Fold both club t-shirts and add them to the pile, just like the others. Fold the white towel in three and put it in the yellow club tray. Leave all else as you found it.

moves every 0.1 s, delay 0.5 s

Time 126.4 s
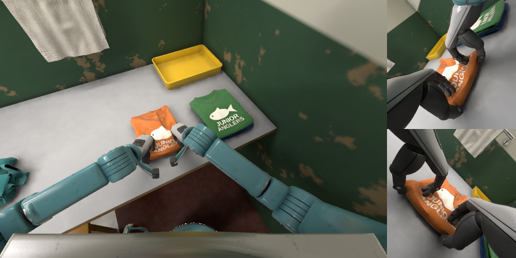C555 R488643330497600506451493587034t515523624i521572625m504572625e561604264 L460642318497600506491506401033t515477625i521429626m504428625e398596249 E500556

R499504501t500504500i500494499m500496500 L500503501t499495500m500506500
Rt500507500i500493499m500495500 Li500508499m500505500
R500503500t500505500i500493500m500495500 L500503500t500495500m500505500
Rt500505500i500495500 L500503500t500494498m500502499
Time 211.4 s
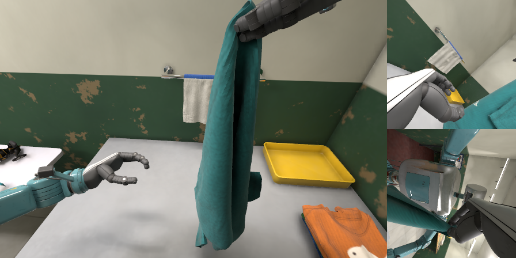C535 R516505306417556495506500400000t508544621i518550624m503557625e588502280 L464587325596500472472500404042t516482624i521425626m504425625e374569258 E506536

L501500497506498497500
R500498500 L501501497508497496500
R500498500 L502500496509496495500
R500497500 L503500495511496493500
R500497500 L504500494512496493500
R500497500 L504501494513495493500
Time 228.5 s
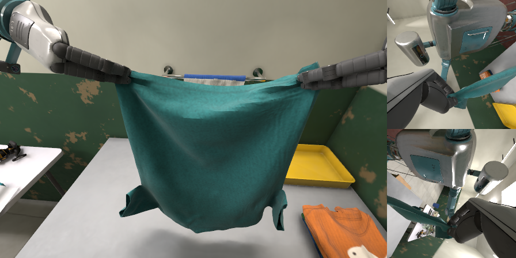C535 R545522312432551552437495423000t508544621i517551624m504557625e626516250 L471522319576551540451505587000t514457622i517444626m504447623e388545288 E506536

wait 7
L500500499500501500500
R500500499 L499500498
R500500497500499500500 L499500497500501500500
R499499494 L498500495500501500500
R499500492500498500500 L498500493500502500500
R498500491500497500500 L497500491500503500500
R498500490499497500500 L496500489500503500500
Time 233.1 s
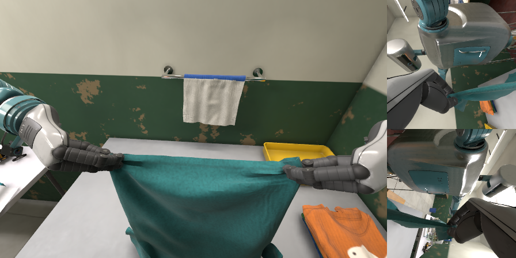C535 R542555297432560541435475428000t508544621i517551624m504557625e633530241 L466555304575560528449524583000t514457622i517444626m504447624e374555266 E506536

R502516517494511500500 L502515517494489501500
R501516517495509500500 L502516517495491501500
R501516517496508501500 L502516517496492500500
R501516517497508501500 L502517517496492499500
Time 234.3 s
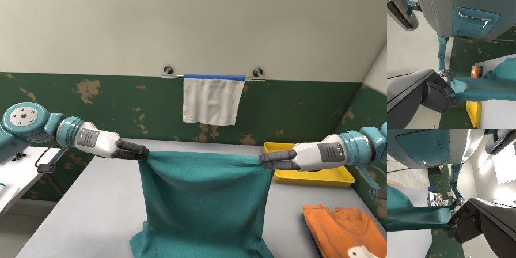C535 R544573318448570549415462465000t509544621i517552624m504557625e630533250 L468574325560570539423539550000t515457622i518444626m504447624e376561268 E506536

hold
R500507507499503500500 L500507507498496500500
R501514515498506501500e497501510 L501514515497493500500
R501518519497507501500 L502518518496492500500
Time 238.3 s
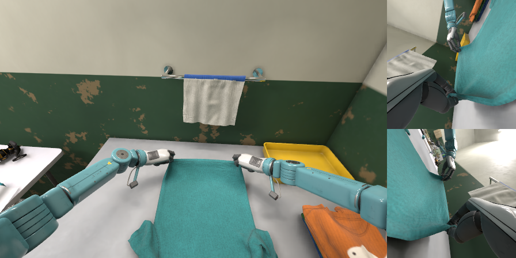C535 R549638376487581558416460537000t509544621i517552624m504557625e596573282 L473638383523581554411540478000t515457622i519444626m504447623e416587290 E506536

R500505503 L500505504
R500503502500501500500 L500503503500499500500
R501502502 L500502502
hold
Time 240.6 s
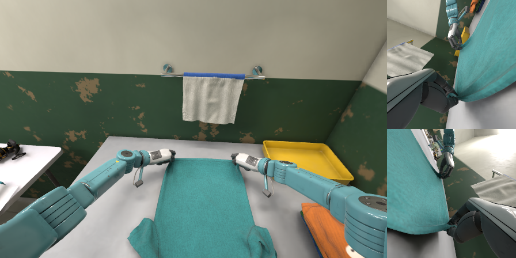C536 R549644382488581558418459540000t509544621i517552624m504557625e582578286 L472644388521581555412540473000t515457622i520444626m504447623e428587293 E505537

hold
hold
hold
hold
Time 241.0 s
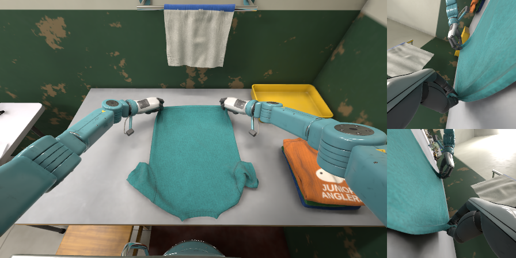C553 R536638389484581557415459533000t509544621i517552624m504557625e577572296 L459638388516581556415540466000t515457622i520444626m504447623e423581291 E501554

R502502501500500499500
R503505501500499497500
R503506501501498496500
R504505501501498497500
R504506501501499497500
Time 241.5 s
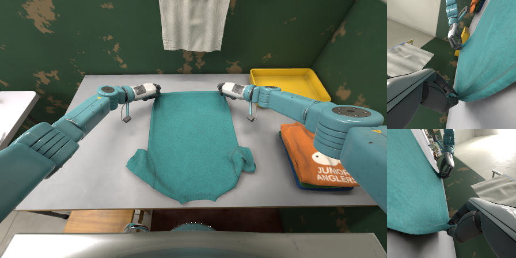C555 R534637390483581557415459533000t509544621i517552624m504557625e577571297 L457638389515581557415540465000t515457622i520444626m504447623e423580291 E500556

R504506501501499497500
hold
R501501500500500499500
hold
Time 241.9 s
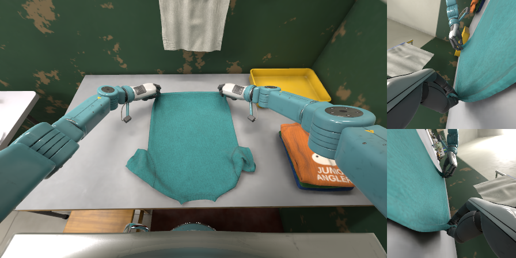C555 R535639390485581557412462530000t509544621i517552624m504557625e574572298 L457638389515581557415540465000t515457622i520444626m504447623e423580291 E500556

hold
hold
Rt508519492
Rt507510496i503492496m501497498
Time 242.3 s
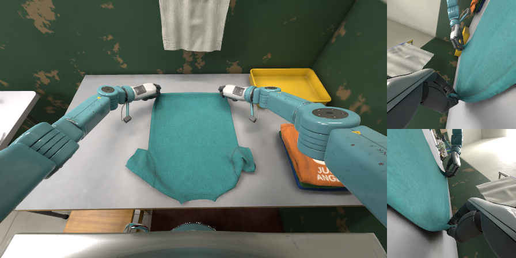C556 R537641390487581558411465529000t509544621i517552624m504557625e569573298 L458638389515581557415540465000t515457622i520444626m504447623e423580291 E500556

Rt506492501i502507500m501507500
Rt506479503i502518501m500513500
Rt505476503i501518501m500514500
Rt502481502i502515501m500510501
Rt500493500i501506500
Rt500499500i500501500m500501500
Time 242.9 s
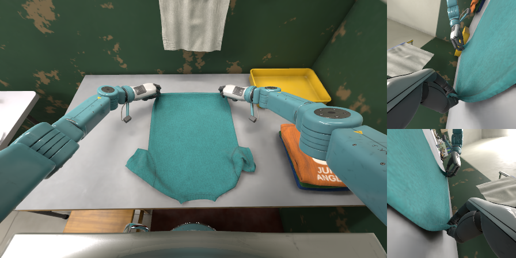C555 R537641391487581558411465529000t509544621i518553625m504557625e569573298 L458638389515581557415540465000t515457622i520444626m504447623e423580291 E500556

Ri500499500
R500500500
R501500500
R502500500
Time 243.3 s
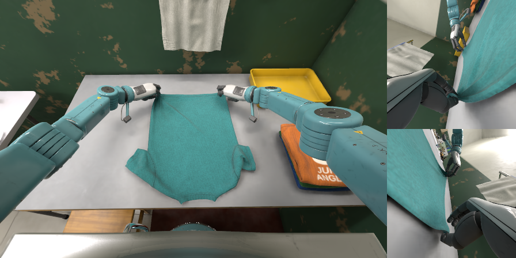C555 R537641391487581558411465529034t515523624i521571625m504571625e569573298 L457638389515581557415540465000t515457622i520444626m504447623e423580291 E500556

R503499500
R504499500
R504498500
R504498500
R504498500
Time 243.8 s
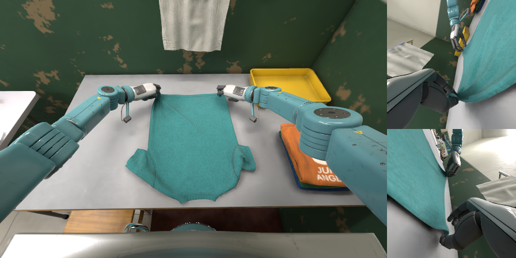C555 R537641391487581558411465529036t515521624i521572625m504572625e569573298 L457638389515581557415540465000t515457622i520444626m504447623e423580291 E500556

R503497500
R502495500499500499500
R502490500498499498500
R502486499497499498500
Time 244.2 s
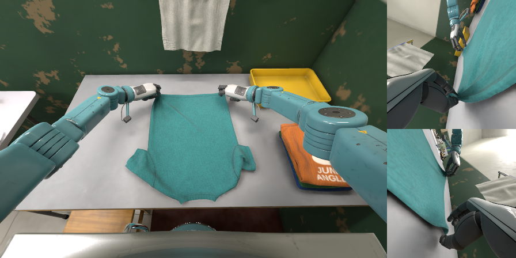C555 R539640391487581558411465529036t515521624i521572625m504572625e571572298 L457638389515581557415540465000t515457622i520444626m504447623e423580291 E500556

R502483498496500497500
R501481496495500496500
R498480494494500497500
R494482490492500498500
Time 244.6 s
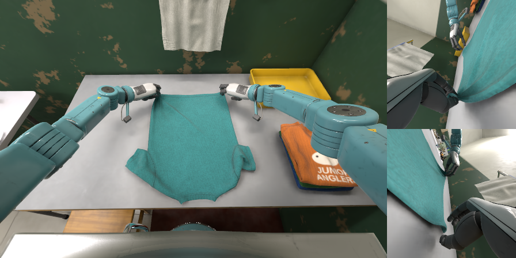C555 R540638391488582557410467529036t515521624i521572625m504572625e577570298 L457638389515581557415540465000t515457622i520444626m504447623e423580290 E500556

R488483485491500498500
R484484480491501498500
R479486476491501498500
R477487474491501497500
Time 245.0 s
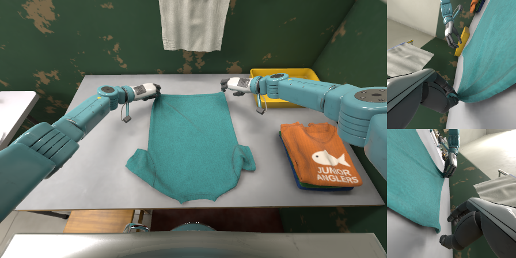C555 R541631389492585552409473531036t515521624i521572625m504572625e584562300 L457638389515581557415540465000t515457622i520444626m504447623e423580291 E500556

R476489473491500497500
R476492473491500498500
R476496474491501498500
R477498476492501498500
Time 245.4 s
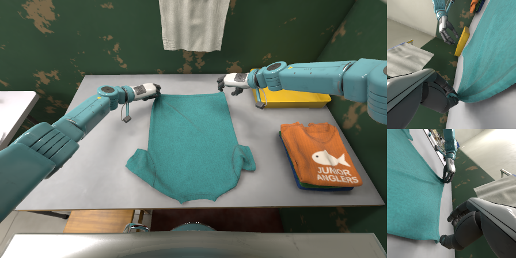C555 R535624382495591541409479535036t515521624i521572625m504572625e588548302 L457638389515581557415540465000t515457622i520444626m504447623e423580291 E500556

R478499477494501499500
R480500479496501500500
R488500487497500500500
hold
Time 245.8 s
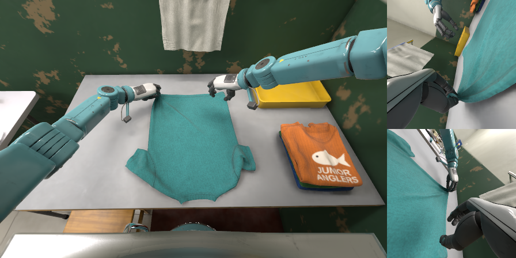C555 R525620370499596529408487538036t515521624i521572625m504572625e584533305 L457638389515581557415540465000t515457622i520444626m504447623e423580291 E500556

R499500499
hold
R498500498
R490500491499500500500
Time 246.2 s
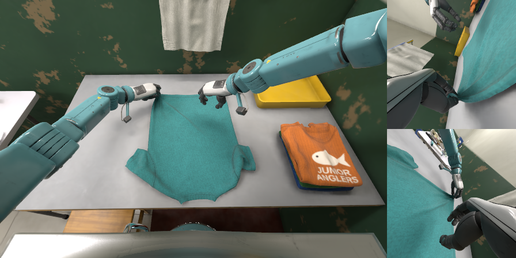C555 R517620360500598521409492540036t515521624i521572625m504572625e577526306 L457638389515581557415540465000t515457622i520444626m504447623e423580291 E500556

R482501482497500501500
R478501478497501501500
R476501477496501500500
R476502478496500500500
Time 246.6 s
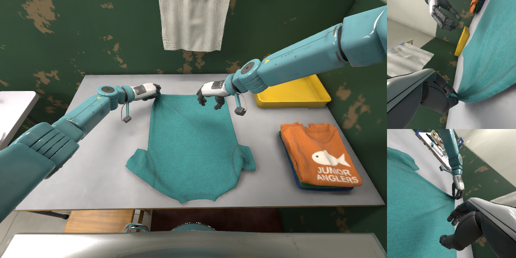C555 R516620359500598521409492540036t515521624i521572625m504572625e576525306 L457638389515581557415540465000t515457622i520444626m504447623e423580291 E500556

R476503478496501500500
R476503478496501500500
R475503479496501500500
R475503479496501500500
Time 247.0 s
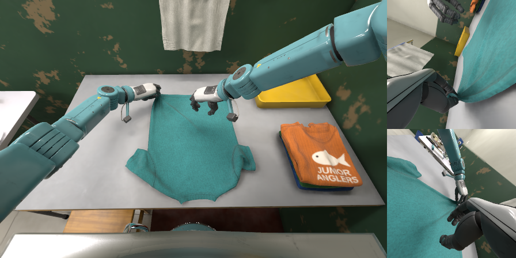C555 R508621352500599517409493541036t515521624i521572625m504572625e573524306 L457638389515581557415540465000t515457622i520444626m504447623e423580291 E500556

R475503480496500500500
R475504480496500501500
R475504480496501501500
R474504481496501500500e481505499
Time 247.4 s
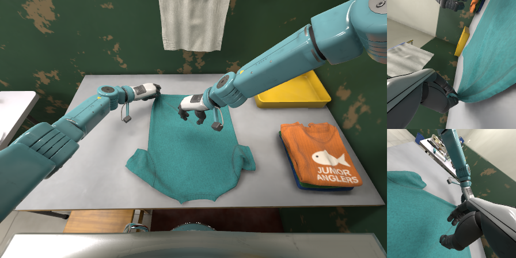C555 R498622342500599511410495542036t515521624i521572625m504572625e565522307 L457638389515581557415540465000t515457622i520444626m504447623e423580291 E500556

R474504482497500500500e483507499
R474504482498500500500e486508499
R474504482i500501500e485511499
R472505482499500500500e487514499
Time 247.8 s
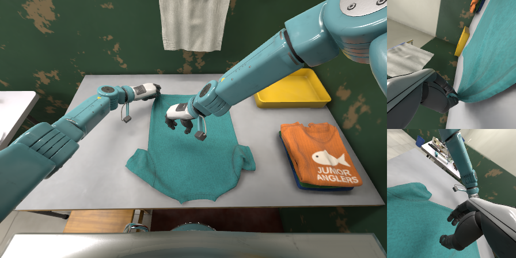C555 R487623333500600505410498543036t515521624i521572625m504572625e556521307 L457638389515581557415540465000t515457622i520444626m504447623e423580291 E500556

R471505481t500499500e487518499
R471506482e489522499
R471507483e488525498
R471508485e488528497
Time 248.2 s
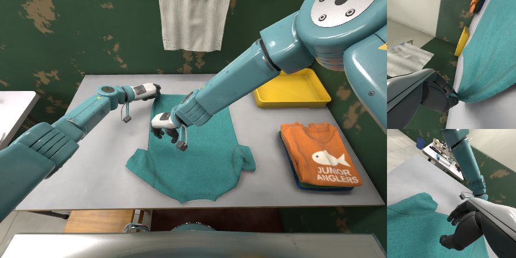C556 R476625325500600501410500544036t515521624i521572625m504572625e548524306 L457638389515581557415540465000t515457622i520444626m504447623e423580290 E500556

R472508486m500501500e488529496
R474510490e488528494
R477511493e487526493
R481513496e490526492
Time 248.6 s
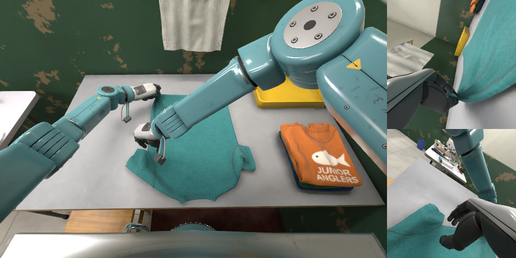C555 R464628317500600500410500544037t515521624i521573625m504572625e542531306 L457638389515581557415540465000t515457622i520444626m504447623e423580291 E500556

R485515498e493526492
R489515500e495524492
R492513500e497522493
R495509500e499517494
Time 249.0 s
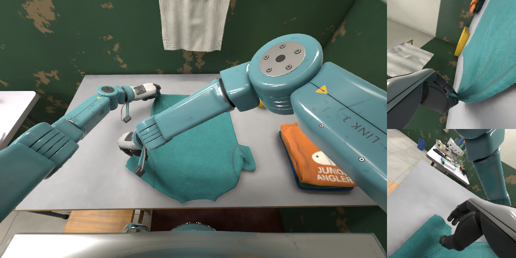C556 R452631311500600500410500544037t515521624i521573625m504573625e536543304 L457638389515581557415540465000t515457622i520444626m504447623e423580290 E500556

R497506500e500512496
hold
hold
hold
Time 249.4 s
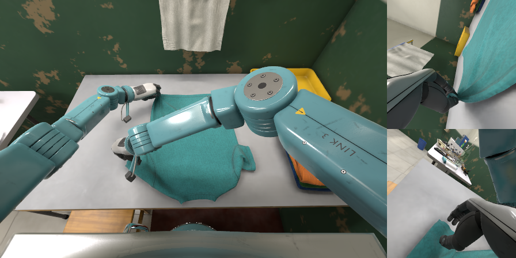C555 R446638310500600500410500544037t515521624i521573625m504573625e532554300 L457638389515581557415540465000t515457622i520444626m504447623e423580290 E500556

R500501500
R500504500
R499507500
R499508501
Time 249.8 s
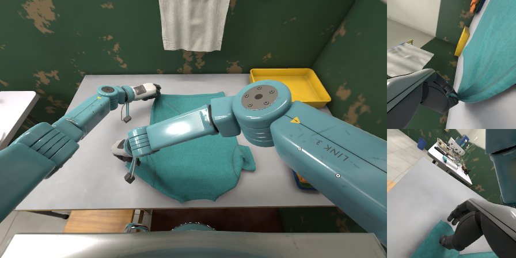C556 R445640310500600500410500544037t515521624i521573625m504573625e532559298 L457638389515581557415540465000t515457622i520444626m504447623e423580290 E500556

R499508501
R499506500
R499504500
R500503500
R501503500
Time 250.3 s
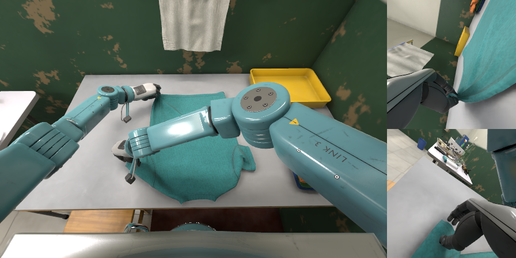C555 R445641311500600500410500544037t515521624i521573625m504573625e532560298 L457638389515581557415540465000t515457622i520444626m504447623e423580290 E500556

hold
hold
hold
Rt500502500i500498500m500498500
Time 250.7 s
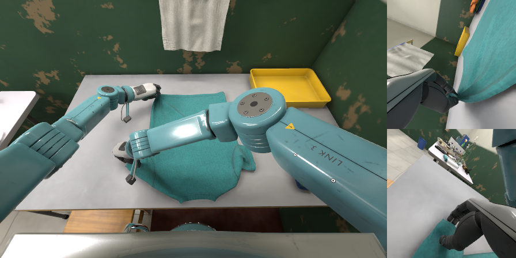C555 R444644311500600500410500544038t515520624i521573625m504573625e531562297 L457638389515581557415540465000t515457622i520444626m504447623e423580291 E500556

R501502500t500503500i500497500m500499500
R502502499t501511498i500492498m500497499
R503503499t502520496i499487497m500494499
R503502499t503525493i499484496m500491498
R503502499t502521493i499487496m500492498
R503501499t501514495i500490497m500493498
R503501499t500508498i500493498m500495499
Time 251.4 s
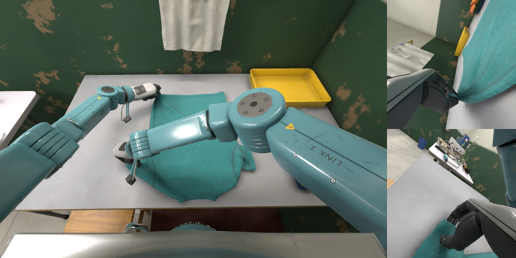C555 R445644311500600500410500544035t515522624i521571625m504572625e531562297 L457638389515581557415540465000t515457622i520444626m504447623e423580291 E500556

R503502500t501508498i500492498m500496500
R503503499m500497500
R503503499i500490497m500496500
R503504498
